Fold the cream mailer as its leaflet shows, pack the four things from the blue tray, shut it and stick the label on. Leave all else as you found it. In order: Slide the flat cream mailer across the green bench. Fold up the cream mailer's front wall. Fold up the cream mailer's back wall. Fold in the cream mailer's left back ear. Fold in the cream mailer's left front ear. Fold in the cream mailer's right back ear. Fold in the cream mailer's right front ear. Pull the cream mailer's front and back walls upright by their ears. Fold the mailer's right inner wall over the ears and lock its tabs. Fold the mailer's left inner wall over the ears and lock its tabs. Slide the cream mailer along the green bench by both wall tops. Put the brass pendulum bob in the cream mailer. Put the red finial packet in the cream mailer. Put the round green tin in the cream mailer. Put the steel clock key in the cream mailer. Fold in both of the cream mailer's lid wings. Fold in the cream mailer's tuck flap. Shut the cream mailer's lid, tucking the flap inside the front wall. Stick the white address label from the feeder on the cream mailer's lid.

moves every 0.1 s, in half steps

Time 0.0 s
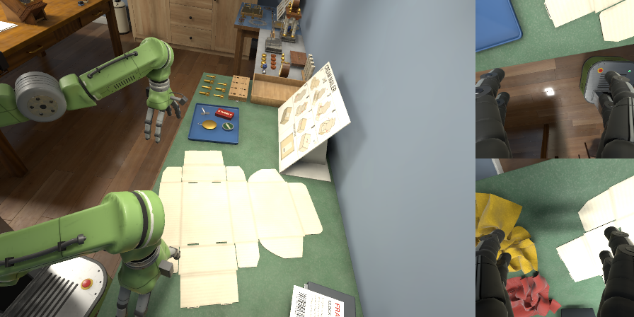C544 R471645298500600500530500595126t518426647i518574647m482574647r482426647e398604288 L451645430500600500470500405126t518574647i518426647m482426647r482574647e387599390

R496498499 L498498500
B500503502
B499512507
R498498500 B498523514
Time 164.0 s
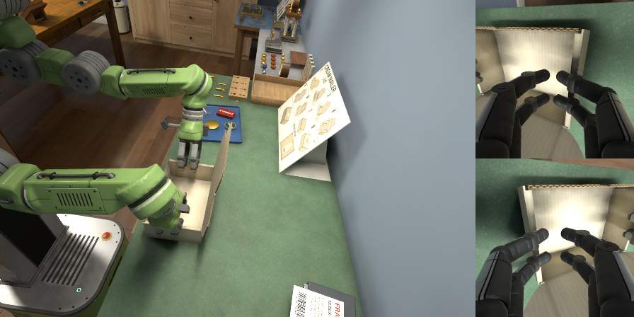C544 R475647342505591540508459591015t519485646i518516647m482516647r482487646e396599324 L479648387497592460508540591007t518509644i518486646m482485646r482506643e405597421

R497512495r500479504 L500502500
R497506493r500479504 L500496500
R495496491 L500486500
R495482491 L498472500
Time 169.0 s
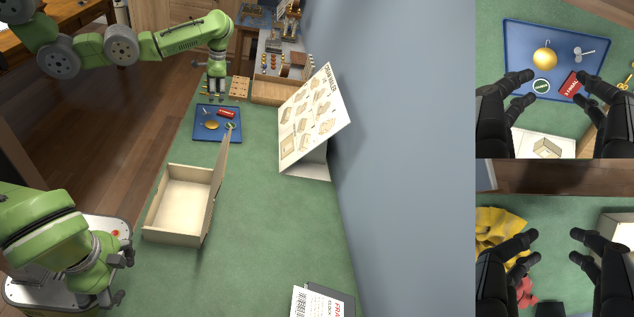C544 R455636298508599514505486599040t519472647i518528647m482528647r482472647e383597320 L492636471500600500485500599055t518536647i518465646m482465647r482535647e420587448

L489574470500540498500t500504500i500495500m500495500r500505500
L487568471500536500500r500504500
L489542482500522500500
L495514493i500499500m500499500
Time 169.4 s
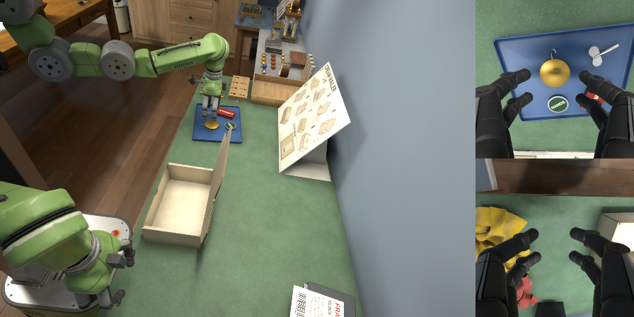C544 R455636298508599514505486599040t519472647i518528647m482528647r482472647e383597320 L490650465500600500510500599063t518539646i518460646m482460647r482540647e416597444

hold
hold
hold
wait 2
L498496502
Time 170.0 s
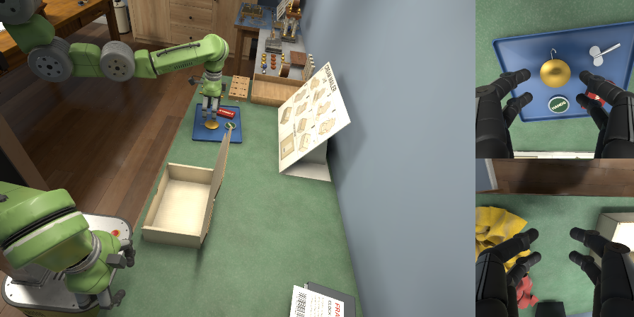C544 R455636298508599514505486599040t519472647i518528647m482528647r482472647e383597320 L490650465500600500510500599063t518540647i518460646m482460647r482540647e416597444

hold
hold
hold
L500528498500496500500
L502556498500492500500
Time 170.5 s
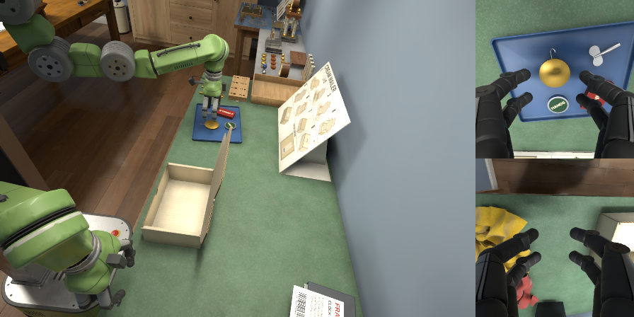C544 R455636298508599514505486599040t519472647i518528647m482528647r482472647e383597320 L491652465500600500509500600063t518540647i518460646m482460647r482540647e417598445

L502556498500494500500
L502542500500496498500
L498536500
L496530499
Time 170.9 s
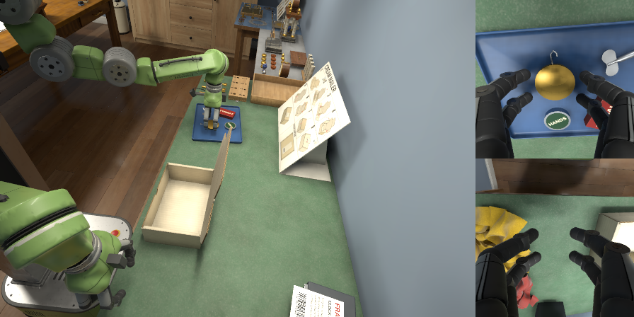C544 R455636298508599514505486599040t519472647i518528647m482528647r482472647e383597320 L491663465500600500505500600063t518540647i518460646m482460647r482540647e417602445

L496518499
hold
hold
Lt500497500i500503500m500503500r500497500
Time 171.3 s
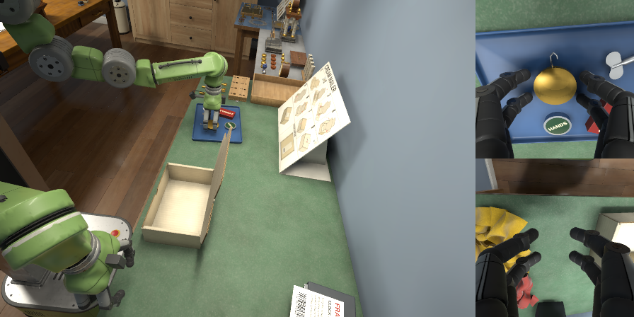C544 R454636298508599514505486599040t519472647i518528647m482528647r482472647e383597320 L491664465501600500505500600063t518540647i518460646m482460647r482540647e417603445

Lt500495500i500505500m500505500r500495500
Lt500495500
Lt500495500i500505500m500505500r500495500
Lt500495500i500505500m500505500r500495500
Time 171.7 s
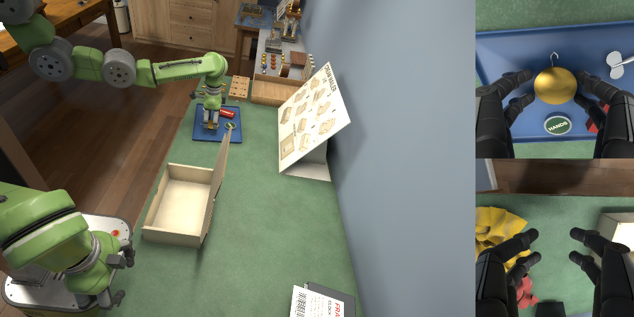C544 R455636298508599514505486599040t519472647i518528647m482528647r482472647e383597320 L491664465501600500505500600053t518533647i518464646m482464647r482536647e417603445

Lt500495500m500505500r500495500
Lt501500500i500505500m500505500r500495500
Lt500501500m500505500r500495500
Li500505500m500505500r500495500
L496506499500500502500m500505500r500495500
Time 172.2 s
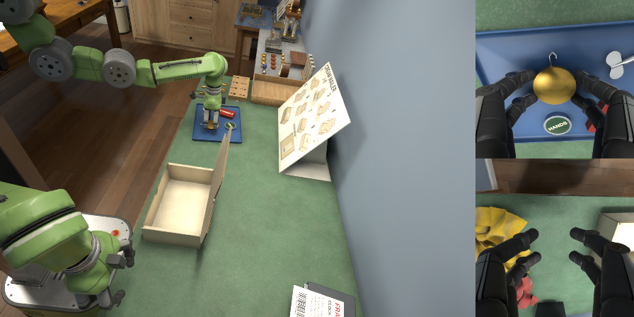C544 R455636298508599514505486599040t519472647i518528647m482528647r482472647e383597320 L491664465501600500505500600048t518532647i518468646m482468647r482531647e417603445

Li500504500m500501500r500499500
Lt500499500i500501500m500501500
Lt500494499i500507499m500508499r500492499
Lt500490498i500513497m500514497r500485497
L496504501t500488497i500517496m500518495r500481495
L496498501
L496488499
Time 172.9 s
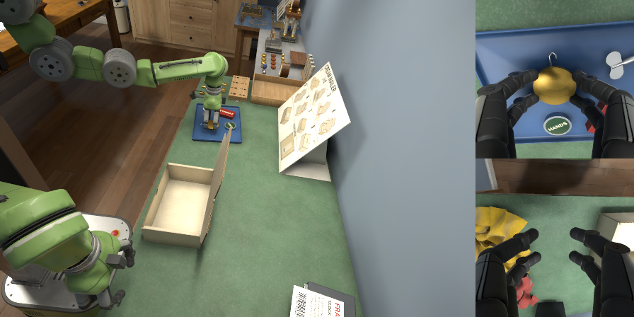C544 R455636298508599514505486599040t519472647i518528647m482528647r482472647e383597320 L491665465500600500505500600042t518529646i518471646m482470646r482529646e417603445

L498472500
L498460500
L496470499
L496486499
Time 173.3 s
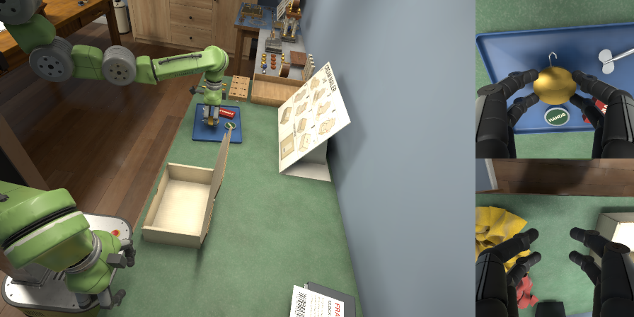C544 R455636298508599514505486599040t519472647i518528647m482528647r482472647e383597320 L491659465500600500505500600042t518529646i518471646m482471646r482529646e417601445

hold
L500496500
hold
hold
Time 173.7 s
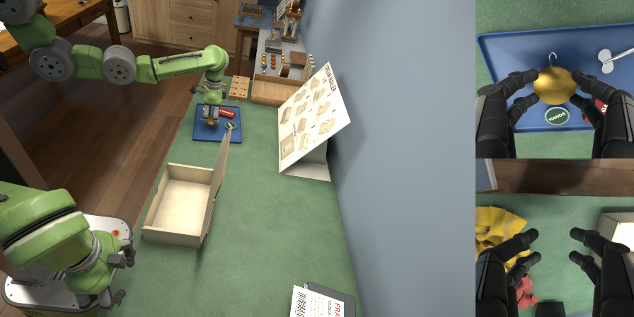C544 R455636298508599514505486599040t519472647i518528647m482528647r482472647e383597320 L491659465500600500505500600042t518529646i518471646m482471646r482529646e417600445

L491456480
L485420455500500498500
L478424423501502496500
L471450398
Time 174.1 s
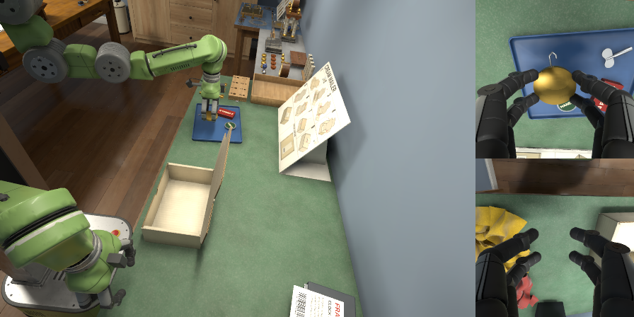C544 R455636298508599514505486599040t519472647i518528647m482528647r482472647e383597320 L489647456502600500506500600042t518529646i518471646m482471646r482529646e413597440

L467464385498502498500e465500456
L467468385
L467476383498502498500
L467482383498502498500
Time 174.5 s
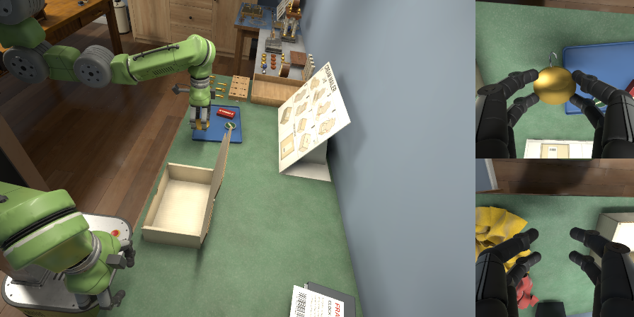C544 R455636298507599514505486599040t519472647i518528647m482528647r482472647e383597320 L482641432505600500507499600042t518529646i518471646m482471646r482529646e404597431

L467490381498502498500
Re502498500 L467496381498502498500e480512464
L472500380498502498500e488514463
L482500377496502497500e500504462
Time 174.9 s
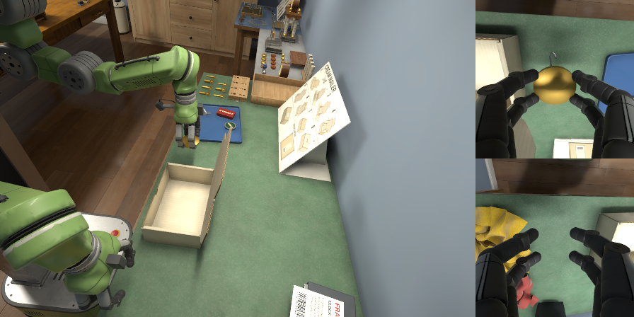C544 R455636298508599514505486599040t519472647i518528647m482528647r482472647e383597320 L476640406507600500508499600042t518529646i518471646m482471646r482529646e399598423

L498502378e518488456
L512504380
L522504380
L526506383
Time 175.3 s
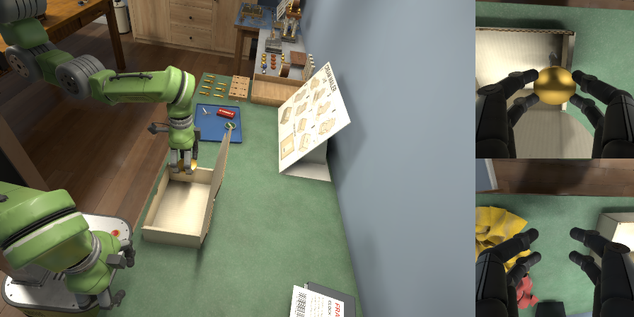C544 R455636298508599514505486599040t519472647i518528647m482528647r482472647e383597320 L478642380507600500508500600042t518529646i518471646m482471646r482529646e405595412

L527510385
R498498502 L526520395
L520544428
L512568467
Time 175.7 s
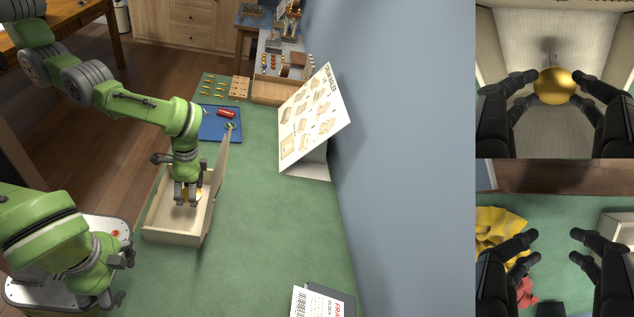C544 R455636298508599514505486599040t519472647i518528647m482528647r482472647e383597321 L484648359506600500508499600042t518529646i518471646m482471646r482529646e414592400

L505574493
L504566501
L504550503
L502534502
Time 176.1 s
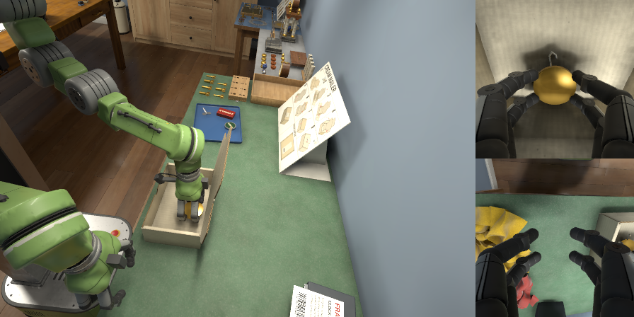C544 R455636298508599514505486599040t519472647i518528647m482528647r482472647e383597321 L485662358507600499508500600042t518529646i518471646m482471646r482529646e415598399

L500514502
L498502502500500498500
hold
hold
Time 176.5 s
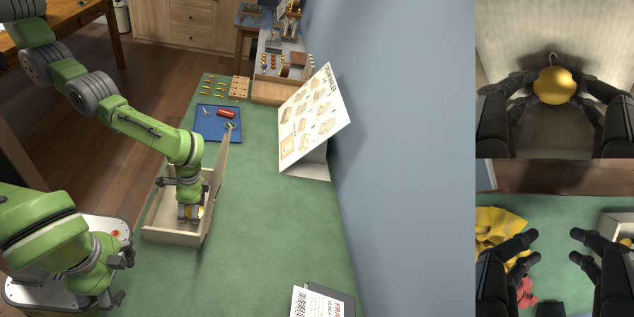C544 R455636298508599514505485599040t519472647i518528647m482528647r482472647e383597320 L485664357508600499509500600042t518529646i518471646m482471646r482529646e415599399

L498500502t500495499i500508498m500508498r500492498
Lt500501500i500501500m500501500r500499500
Li500499500m500499500r500501500
Lt500501500i500498500m500498500r500501500
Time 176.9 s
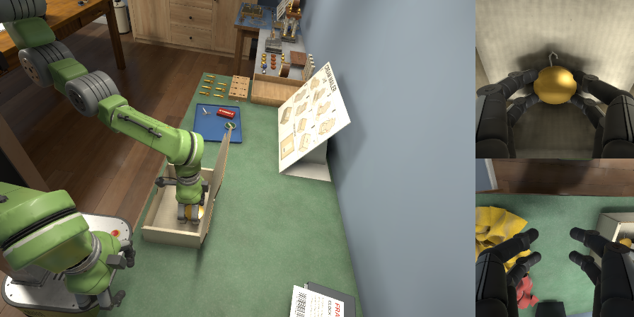C544 R455636298508599514505486599040t519472647i518528647m482528647r482472647e383597320 L485664357508600499509500600044t518531646i518471646m482470646r482531646e415599399

Lt500502500i500497500m500498500r500501500
Lm500498500r500502500
Lt500502500i500497500
hold
L497480504
L495446503i500498501
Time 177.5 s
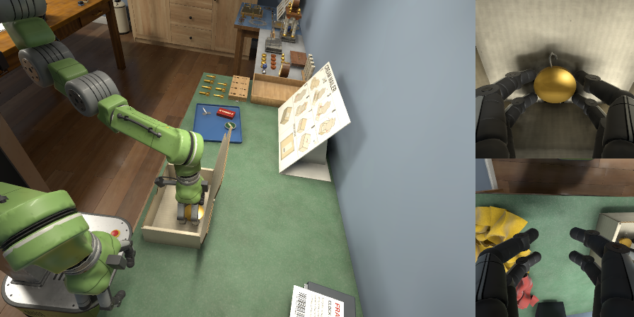C544 R455636298508599514505485599040t519472647i518528647m482528647r482472647e383597320 L485663357508600500508500600050t518533646i518467646m482467646r482533646e415598399

L490414509m500499500
L485396520r500501500
L477410551t500502500i500499500m500497500r500502500
L473446591
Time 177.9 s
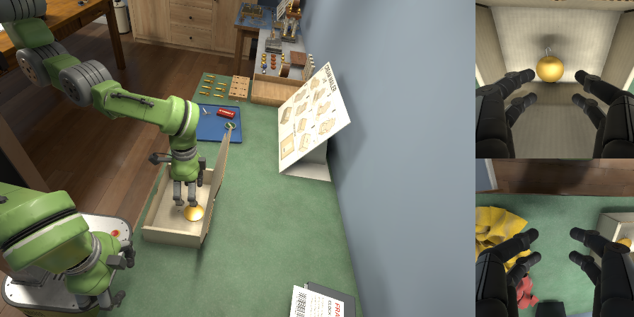C544 R455636298508599514505485599040t519472647i518528647m482528647r482472647e383596320 L482644362509600499509500600052t518534646i518466647m482466646r482534646e411593403

L468478618t500503500i500497500m500497500r500503500e459518562
L467490626i500498500e455522563
L472494627i500498500m500498500e460518558
L483494627502502502500e471512552
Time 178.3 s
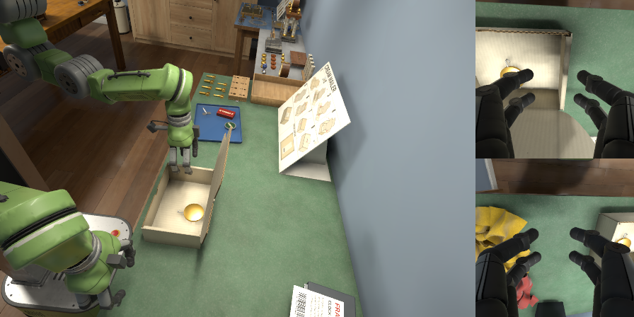C544 R455636298508599514505485599040t519472647i518528647m482528647r482472647e383596320 L476641388509600499509501600056t518537646i518464646m482464646r482536646e401597416

L499496628501504504500i500499500e488504545
L517496627503506505500e510500538
L532498625503508505500e527498535
Re502500500 L540498622501508504500e540498537
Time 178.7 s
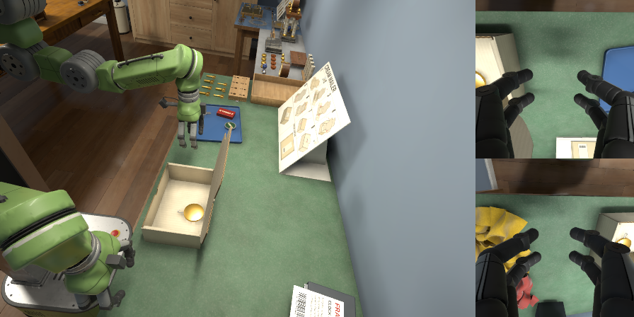C544 R455636298508599514505485599040t519472647i518528647m482528647r482472647e383597320 L479640415506600499513500599057t518537646i518463646m482463646r482537646e402598426

L545496621502508502500
L543498621504508503500
L540500622504508503500
L540504622502508500500
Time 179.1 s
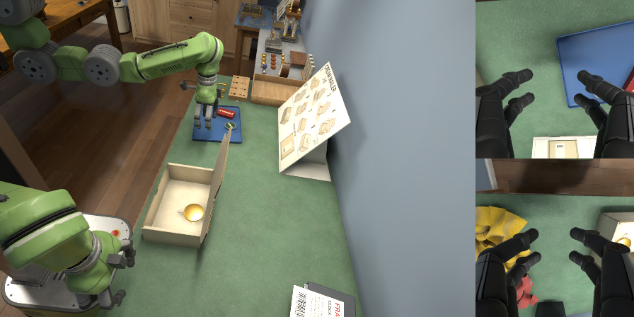C544 R455636298508599514505486599040t519472647i518528647m482528647r482472647e383597320 L489640441503600499519501598057t518537646i518463646m482463646r482537646e412596435

L543506621502508500500
L543508621502508500500
L543508621502506500500
L543510621502506500500
